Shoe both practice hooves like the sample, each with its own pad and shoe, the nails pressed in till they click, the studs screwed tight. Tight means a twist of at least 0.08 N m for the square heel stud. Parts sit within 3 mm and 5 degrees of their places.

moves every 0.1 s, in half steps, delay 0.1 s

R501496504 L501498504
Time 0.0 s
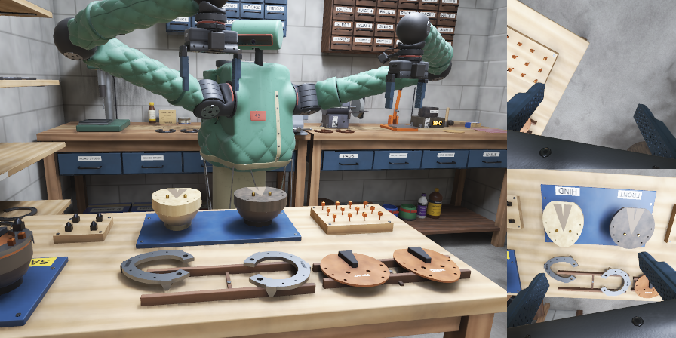C514 R475508463500600500590500543110e369474530 L611519518500600500590500543110e679482623

B503503500
B509509500
B516516500
B520520500
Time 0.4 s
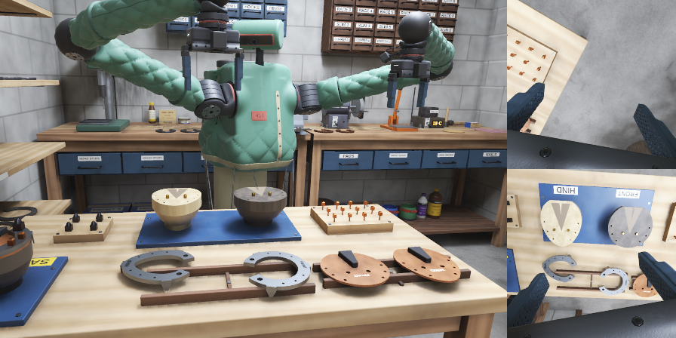C514 R479508462500600500590500543110e375474527 L615518517501600500590499543110e684483622

B520520500
B515515500
hold
hold
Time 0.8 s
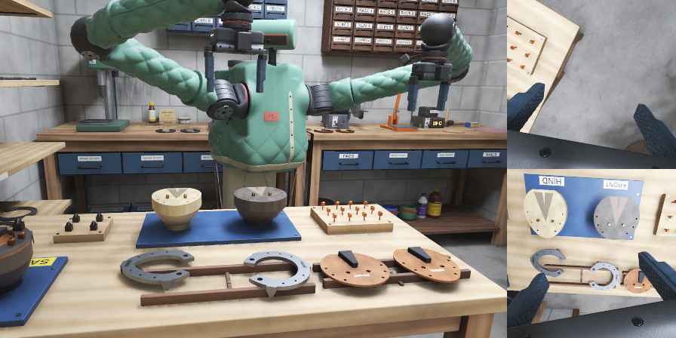C514 R490508458499600500590501543110e382475525 L626520513500600501590500543110e692482619

hold
hold
hold
hold
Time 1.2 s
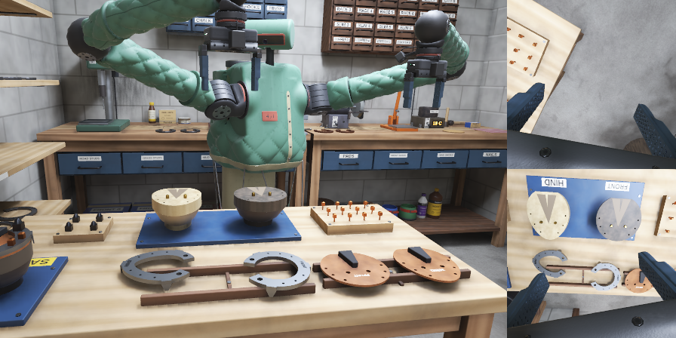C514 R488508459500600500590500543110e382474525 L623519514500600500590499543110e692483619

hold
hold
hold
hold
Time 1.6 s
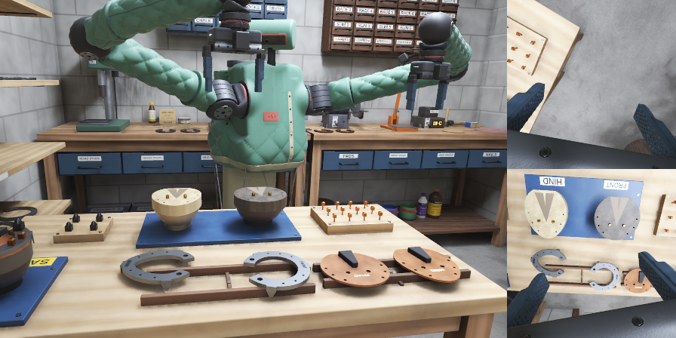C514 R488508458500600500590500543110e382475525 L624519514500600500590500543110e692482619

R519514493500514500460
R542534480500530500500
R558552469500542500500
R567560464500550500500e569486457
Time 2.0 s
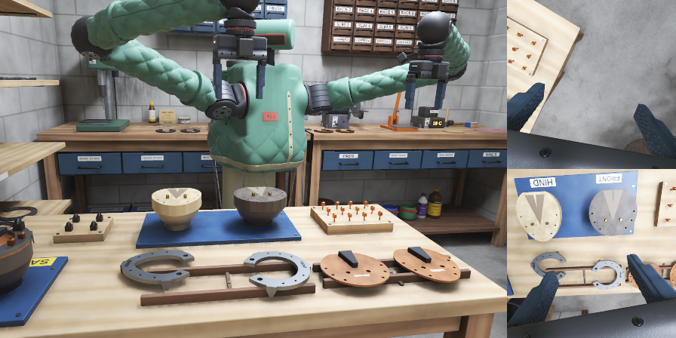C514 R495515454500600500597500525070e388473521 L624519513500600500590500543110e692483619

R569564464500554500500e575486456
R571564463498556501500e582492452
R568562462498554501500e582496453
R568564462498554501500e585500455
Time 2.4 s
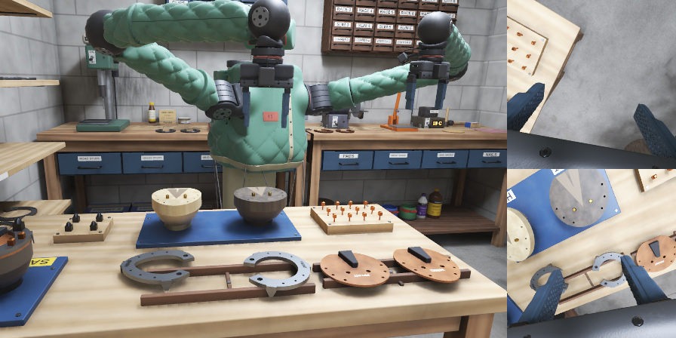C514 R510530445499600501599501484070e402471512 L624519513500600500590500543110e692482619

R572566461498556499500e591504453
R572566461499556498500e593508455
R570566461500556500500
R570566461498556501500
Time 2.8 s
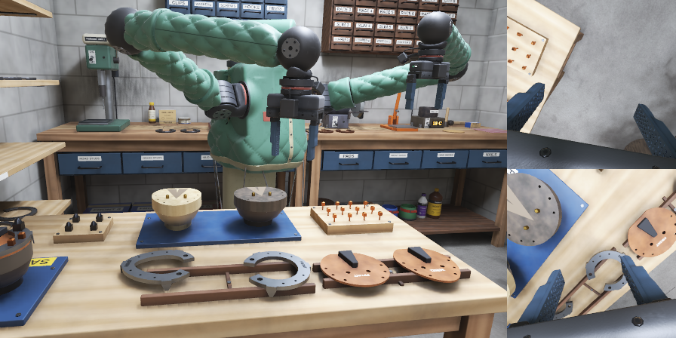C514 R526545436499600501583501445070e420471504 L624519513500600500590500543110e692482619

R568564462498556499500
R570564461498556499500
R570564461498556501500e598554457
R570564461498554501500e597562460
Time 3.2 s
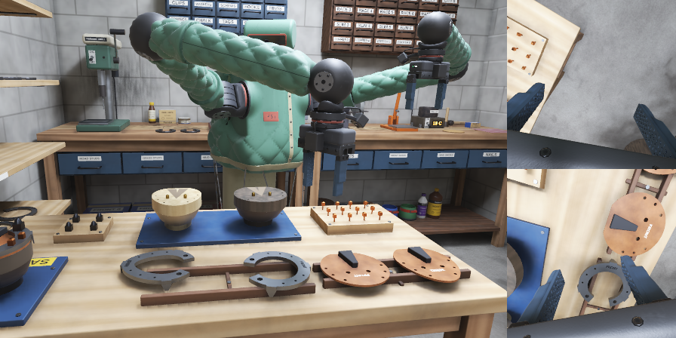C514 R541560427499600501553501415070e437477496 L624519513500600500590500543110e692482619

R566564460498552499500e599554467
R564558463498550499500
R551546473498540499500
R533528484499528498500
